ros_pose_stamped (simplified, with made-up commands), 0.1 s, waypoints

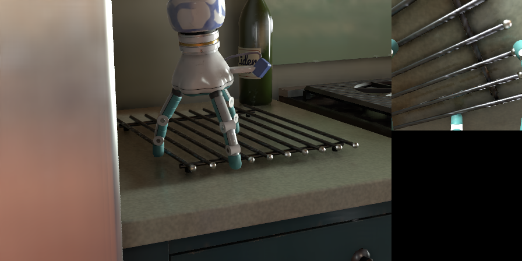R 827 -207 28, 4 -13 -99, -28 95 -14, 142, tips 0 -82 147, 68 40 147, -67 39 148. Camera 102 452 283, 73 -64 -23, -66 -75 -2
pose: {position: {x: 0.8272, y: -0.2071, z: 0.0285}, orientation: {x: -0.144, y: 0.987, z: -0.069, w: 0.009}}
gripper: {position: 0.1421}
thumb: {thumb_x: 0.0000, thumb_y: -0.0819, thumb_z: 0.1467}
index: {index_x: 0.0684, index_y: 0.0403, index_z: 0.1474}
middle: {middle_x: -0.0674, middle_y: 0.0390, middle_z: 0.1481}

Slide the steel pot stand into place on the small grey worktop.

pose: {position: {x: 0.8248, y: -0.2019, z: 0.0327}, orientation: {x: -0.143, y: 0.987, z: -0.070, w: 0.009}}
gripper: {position: 0.1419}
thumb: {thumb_x: 0.0000, thumb_y: -0.0818, thumb_z: 0.1467}
index: {index_x: 0.0664, index_y: 0.0403, index_z: 0.1484}
middle: {middle_x: -0.0656, middle_y: 0.0385, middle_z: 0.1486}
